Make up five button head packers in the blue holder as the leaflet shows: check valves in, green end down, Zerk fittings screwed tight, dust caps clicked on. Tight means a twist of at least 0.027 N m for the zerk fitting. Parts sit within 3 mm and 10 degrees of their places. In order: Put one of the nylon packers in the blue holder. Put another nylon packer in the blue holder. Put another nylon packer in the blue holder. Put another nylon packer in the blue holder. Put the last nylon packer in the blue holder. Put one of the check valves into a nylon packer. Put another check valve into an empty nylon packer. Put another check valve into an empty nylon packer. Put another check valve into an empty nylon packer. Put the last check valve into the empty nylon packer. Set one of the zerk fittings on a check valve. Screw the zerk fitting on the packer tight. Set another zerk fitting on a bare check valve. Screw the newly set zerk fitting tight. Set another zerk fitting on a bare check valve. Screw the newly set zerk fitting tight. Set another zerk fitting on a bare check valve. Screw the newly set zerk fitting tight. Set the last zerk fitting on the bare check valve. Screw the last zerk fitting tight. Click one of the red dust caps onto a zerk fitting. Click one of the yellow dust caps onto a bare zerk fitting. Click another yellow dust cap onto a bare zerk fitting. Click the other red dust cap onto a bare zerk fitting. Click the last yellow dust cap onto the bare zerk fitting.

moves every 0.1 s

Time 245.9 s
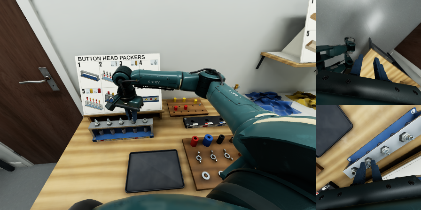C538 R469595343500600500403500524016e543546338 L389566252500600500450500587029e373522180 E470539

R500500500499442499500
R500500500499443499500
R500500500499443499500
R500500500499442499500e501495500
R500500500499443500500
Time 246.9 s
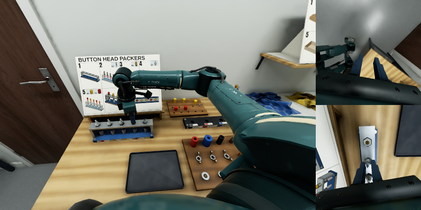C538 R469596343500600500536500407016e543544338 L389567252500600500450500587029e373523180 E470539

R500500500499442499500
R500500500499442499500
R500500500498442499500
R500500500498442499500
R500500500499443500500
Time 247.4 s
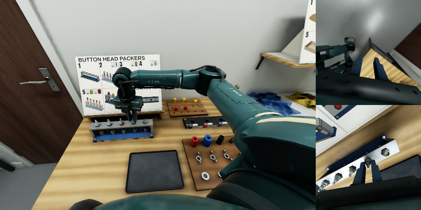C538 R468596343500600500599500490016e543543338 L389567252500600500450500587029e373523179 E470539

R500500500499443500500
R500500500499443499500
R500500500499447499490
R500500500500466499500
R500499501500488500500
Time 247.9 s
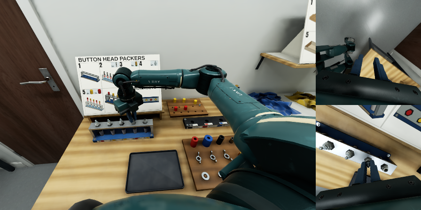C538 R468596343500600500574500567011e543543338 L389567252500600500450500587029e373523179 E470539

hold
R500500500
hold
hold
R500500500500524500500
R500500500501549500500
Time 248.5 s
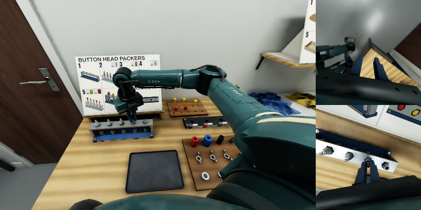C538 R468596343500600499588500547010e543543338 L389567252500600500450500587029e373523180 E470539

R500500500501557501500
R500500501501557501500
R500500501501558501500
R500500501502558500500
R500500500502557500500
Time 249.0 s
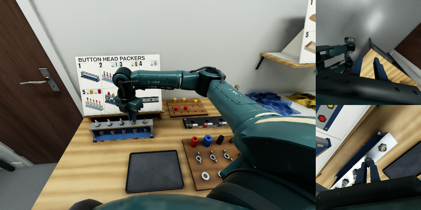C538 R468596343500600500582499443010e543544338 L389567252500600500450500587029e373523180 E470539

R501500500501558501500
R501500500501557501500
R501500500501558500500
R501500500501558500500e500499500
R501500500502557501500
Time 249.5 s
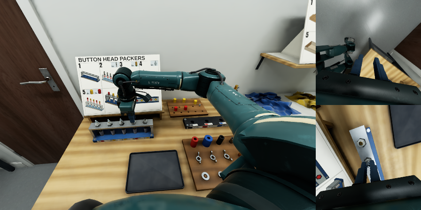C538 R468596343500600499488499401010e543546338 L389567252500600500450500587029e373523179 E470539

R501500500502557500500
R501500500501558500500
R500500500501558501500
R500500499501557501500
R500500499501558500500
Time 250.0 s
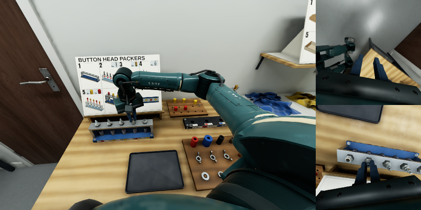C538 R468596343500600500406500465010e543547337 L389568252500600500450500587029e373523179 E470539

R500500499501558500500
R500500499501557501500
R500500499501557501500e500500500
R500500499501557501500
R500500499501558501500
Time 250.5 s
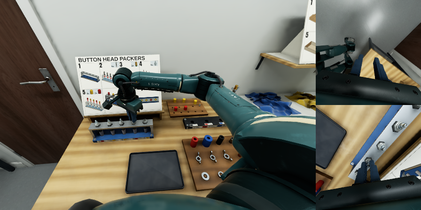C538 R469597343500600500426500567010e543548337 L389568252500600500450500587029e373523179 E470539

R499499499501557501500
R499499499500553501500
R499500500500534501500
R499500500500512500515
R499500500500502500506
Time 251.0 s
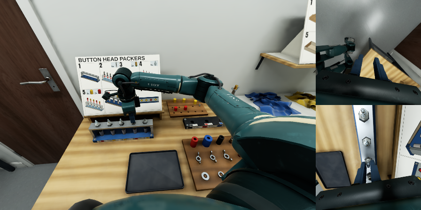C538 R468597343501600500480501598017e542550337 L389568252500600500450500587029e373523179 E470539

R500500500
hold
R500500500500496500500
R500500500500476500500
R500499500499456500500
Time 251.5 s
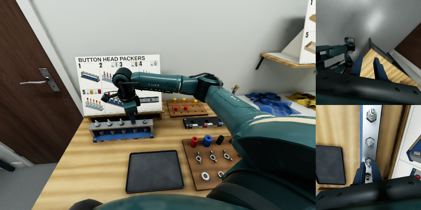C538 R468596343500600500456500590016e543550337 L389568252500600500450500587029e373523179 E470539

R501499500499447499500
R500500501499446499500
R500501500499445499500
R500500500499445499500
R500500500499445500500
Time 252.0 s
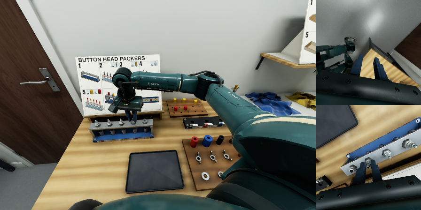C538 R468596343501600500400501508016e543548337 L389568252500600500450500587029e373523179 E470539

R500500500499445500500
R500500500499444499500
R500500500499444499500
R500500500499445499500
R500500500499445500500
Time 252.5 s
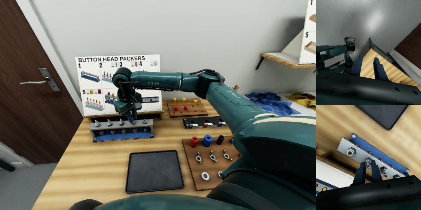C538 R468596343500600500444500417016e543546338 L389568252500600500450500587029e373523179 E470539

R500500500499445500500
R500500500499446499500
R500499500499445499500
R500500500499444499500
R500500500499445499500
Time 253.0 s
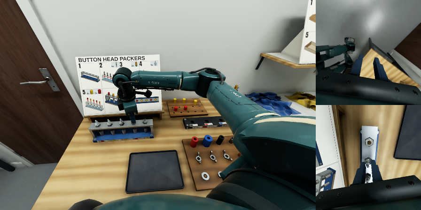C538 R469596343501600500543500410016e543545338 L389568252500600500450500587029e373523179 E470539

R500500500499445499500
R500500500499445500500
R500500500499449500490
R500500500499467499500
hold
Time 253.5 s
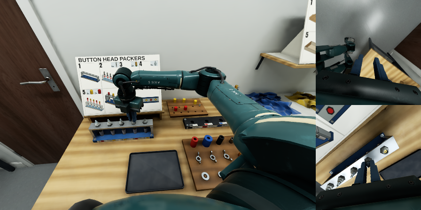C538 R468596343500600500595500469011e543544338 L389568252500600500450500587029e373523179 E470539

hold
hold
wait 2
R500500500501523501500
R500500500501546501500
R501500500501553501500
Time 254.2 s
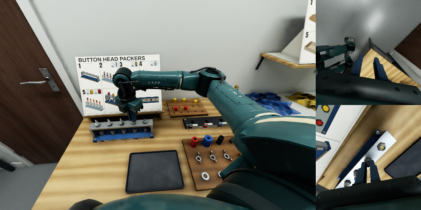C538 R468596343500600500579500438010e543545338 L389568252500600500450500587029e373523179 E470539

R501500500501553500500e501500500
R500500500501554500500
R500500500501554501500
R501500500501555501500
R501500500501555501500
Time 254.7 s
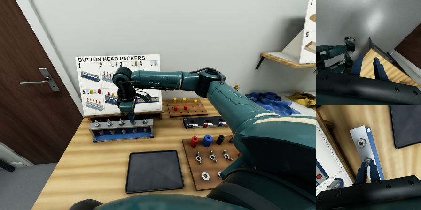C538 R468596343500600500488500401010e543546338 L389567252500600500450500587029e373523179 E470539

R501500500501554500500
R500500500501554500500
R500500500501554500500e499499500
R500500500501555501500
R500500499501554501500
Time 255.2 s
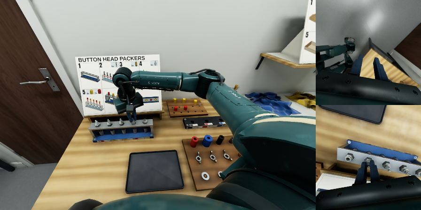C538 R468596343500600500409500459010e543547338 L389567252500600500450500587029e373523180 E470539

R500500499501554500500
R500500499501555500500
R500500499501554501500
R500500500501554501500
R500500500501553501500
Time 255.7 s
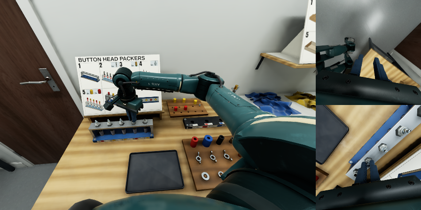C538 R469596343500600500418500558010e543549337 L389567252500600500450500587029e373523179 E470539

R500500499501544500500
R500500499500534500500
R500500499500520501500
hold
hold
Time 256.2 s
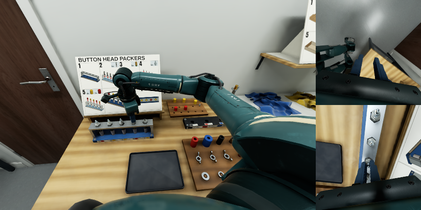C538 R469596343500600500458500591010e543550337 L389567252500600500450500587029e373523179 E470539

hold
R500500499499500499515
R500500499499500499507
R500499500500500500500
hold
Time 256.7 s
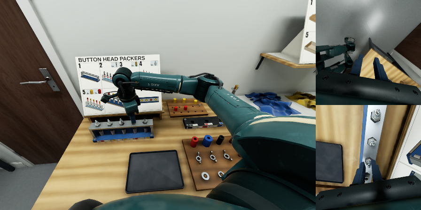C538 R469596343500600500458500591017e543550337 L389567252500600500450500587029e373523179 E470539

R500494501500499500500
R500485500500497500500
R507479504500490500500
R520480511499480500500
R535486520499471500500
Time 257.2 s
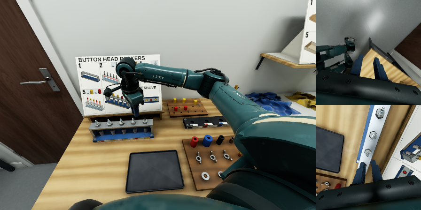C538 R474588347500600500439500579017e546546338 L389568252500600500450500587029e373523180 E470539

R547493526499463499500
R554497530499458499500
R556498531498457500500
R556500530498456500500
R556503531499455500500
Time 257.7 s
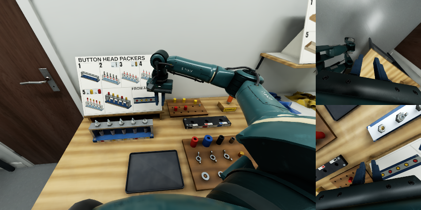C538 R504587363500600499401500513017e570544334 L389567252500600500450500587029e373523179 E470539

R556508531499455499500
R556514530499456499500
R555517530499456500500
R554517530499456500500
R554517529499456500500
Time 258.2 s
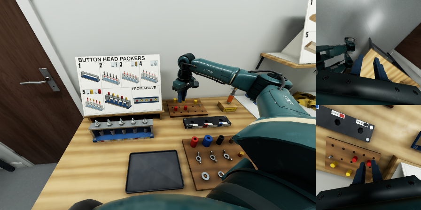C538 R534595379500600498424499435017e585544326 L389567252500600500450500587029e373523179 E470539

R554516529500456500500
R553516529500456500500
R553516529499457500500
R548516526499461500500
R540516522500468500500
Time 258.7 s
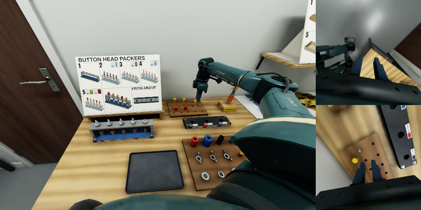C538 R560603393500600498485499401017e588545324 L389567252500600500450500587029e373523179 E470539

R528517516500477500500
R513520509500488500500
R504517503501495499500
hold
hold
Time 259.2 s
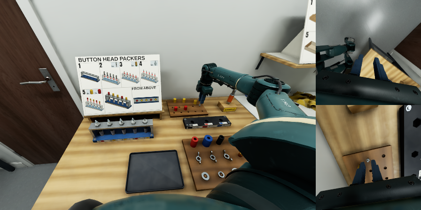C538 R568611398501600500507499400017e586548325 L389567252500600500450500587029e373523180 E470539

R499500500
hold
hold
R500506500e500508500 Le500506501
R501512500500500501500
R501514500
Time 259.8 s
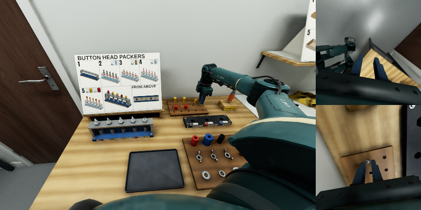C538 R569612398500600500507500400017e586548325 L389565252500600500450500587029e373523180 E470539

R500511501
R499512500
R500511500
R501506500
R500502500
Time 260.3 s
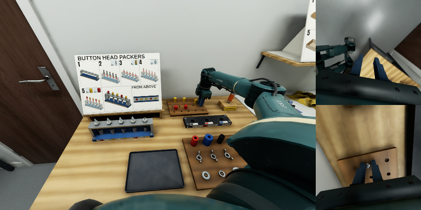C538 R569617398500600500507500400017e585550326 L389565252500600500450500587029e373522180 E470539

hold
R500500500500500500489
hold
hold
hold
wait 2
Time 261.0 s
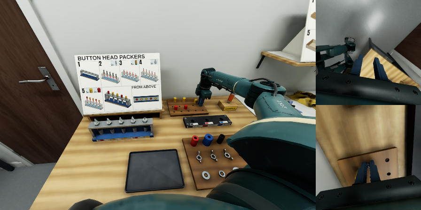C538 R569618398500600500507500400010e585550326 L389566252500600500450500587029e373522180 E470539

R500491500500496500500
R499480499499492500500
R493471496499484500500
R484467491500475500500
R469473482500466500500
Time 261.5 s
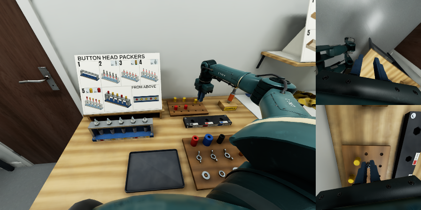C538 R564604395500600500537500407010e588546324 L389566252500600500450500587029e373522180 E470539

R456480473499458500500
R450484468498454500500
R447484467498453501500
R445484466498451501500
R445484466498451500500
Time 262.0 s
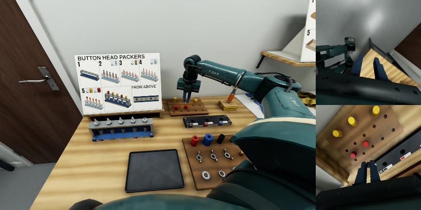C538 R536595377501600500596499471010e589545324 L389565252500600500450500587029e373522180 E470539

R447484467498452500500e485496510
R446484467499451500500
R446487467499452500500
R445491466498452500500
R446497467499452500500
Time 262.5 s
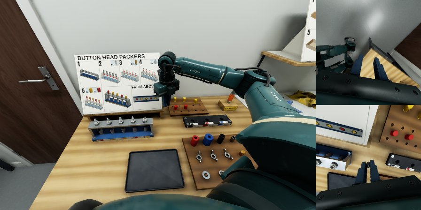C538 R509588361501600500586500552010e576543331 L389565252500600500450500587029e373522180 E470539

R449502468499455500500
R452503470499463500500
R457503473499472501500
R468503480500482501500
R480502487500490500500
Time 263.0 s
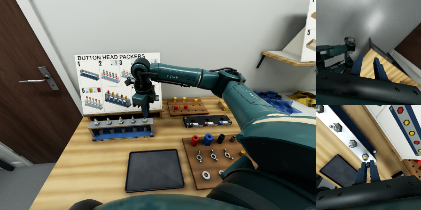C538 R484589345501600500537500593010e558545337 L389565252500600500450500587029e373522180 E470539

R490501494500495500500
R497500498
hold
hold
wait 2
R501504501
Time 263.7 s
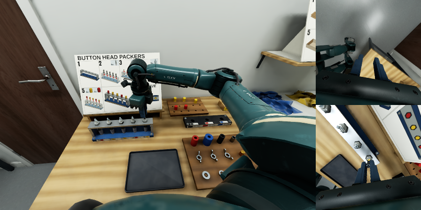C538 R482589344500600500535500594010e556545337 L389565252500600500450500587029e373522180 E470539

R501508502
R501509502
R500508501
hold
R500501500
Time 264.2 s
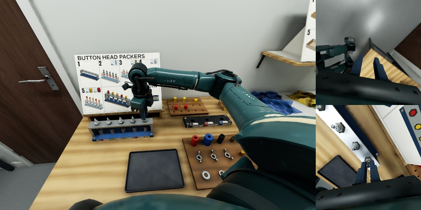C538 R482593345501600500535500594010e556547337 L389565252500600500450500587029e373522180 E470539

hold
R500500500
R500500500500503500500
R500501500500520500500
R500501500501537501500
R500501500501545501500
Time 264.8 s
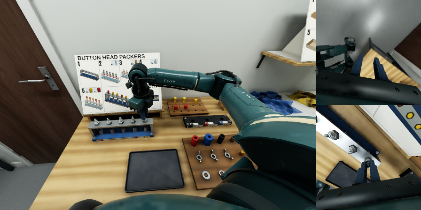C538 R482593345501600500554500584010e556547337 L389565252500600500450500587029e373522180 E470539

R500502500501547500500
R500502500501547500500
R500502500501547501500
R500502500501547501500
R500502500501547500500
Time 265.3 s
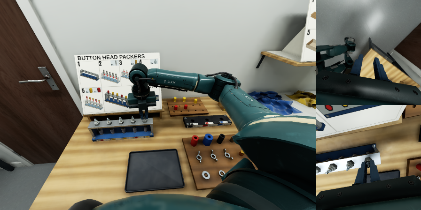C538 R482593345500600500600500503010e556549336 L389565252500600500450500587029e373522180 E470539

R500502500500547500500
R500501500501547501500
R499501500501547501500
R499501500501540500500
R499501500500527500500
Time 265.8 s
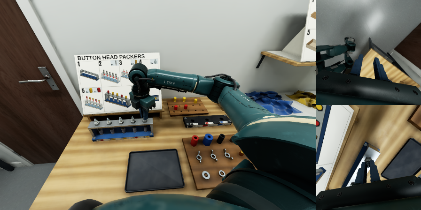C538 R482593345501600500568499427010e556551336 L389565252500600500450500587029e373522180 E470539

R500501500500518501500
R500501500501515501500
R499501500501515500500
R499501500500515500500
R499501500500515500500
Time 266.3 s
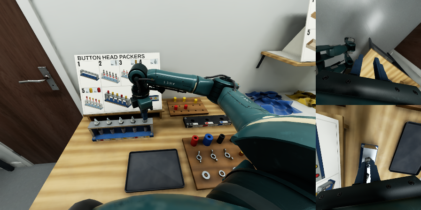C538 R482593345500600500541500409010e556551336 L389565252500600500450500587029e373522180 E470539

R500501500500522500500
R500501500501535501500
R499501500501544501500
R499501500501546500500
R499501500501548500500
